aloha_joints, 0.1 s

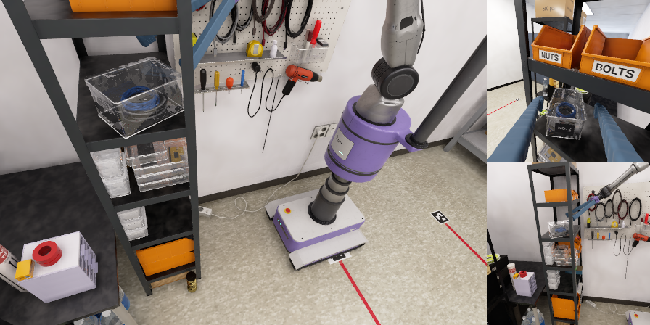R joints 23 20 105 -94 -43 66, 921 -78 768, 80 40 -46, 45 -89 1, 176. Torso joints 238. Camera 1006 697 1119, -31 -62 -72, -93 35 10
[0.403, 0.343, 1.840, -1.633, -0.744, 1.152, 0.92, 0.238]

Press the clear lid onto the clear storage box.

[0.442, 0.256, 1.925, -1.682, -0.736, 1.187, 0.92, 0.238]
